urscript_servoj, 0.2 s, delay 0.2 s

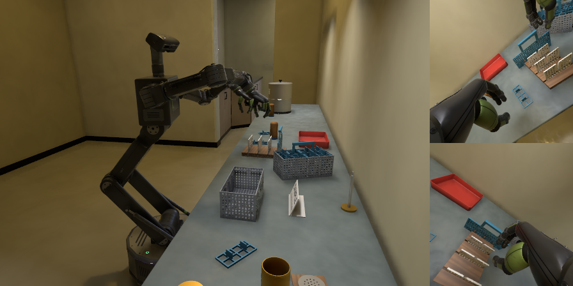R joints 107 11 -103 84 71 -80 90, 570 -3 225, 0 1 -100, 97 -25 0, 24, tips 15 27 124, 24 66 125, 6 66 125, -10 40 66, -21 39 59. L joints 53 54 -35 114 60 -88 28, 494 253 201, -2 0 -100, -97 25 2, 23, tips 15 -28 124, 24 -66 125, 7 -66 125, -10 -40 66, -21 -39 59. Torso joints 387. Base. Camera 432 -1539 530, -7 96 -29, 100 7 -3
servoj([1.8704, 0.1917, -1.8015, 1.4592, 1.2335, -1.3952, 1.5736]) # right
rq_move(191) # right
set_thumb([0.015, 0.027, 0.124]) # right
set_index([0.024, 0.066, 0.125]) # right
set_middle([0.006, 0.066, 0.125]) # right
set_ring([-0.010, 0.040, 0.066]) # right
set_little([-0.021, 0.039, 0.059]) # right
servoj([0.9285, 0.9355, -0.6151, 1.9931, 1.0452, -1.5332, 0.4961]) # left
rq_move(193) # left
set_thumb([0.015, -0.028, 0.124]) # left
set_index([0.024, -0.066, 0.125]) # left
set_middle([0.007, -0.066, 0.125]) # left
set_ring([-0.010, -0.040, 0.066]) # left
set_little([-0.021, -0.039, 0.059]) # left
set_torso([0.387])
set_base([0.000, 0.000, 0.0000])

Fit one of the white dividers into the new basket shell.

servoj([1.7728, 0.1974, -1.8573, 1.5003, 1.1298, -1.3415, 1.6614]) # right
servoj([0.9292, 0.9350, -0.6152, 1.9923, 1.0455, -1.5336, 0.4958]) # left
set_ring([-0.010, -0.040, 0.067]) # left
set_base([0.000, 0.000, -0.0002])
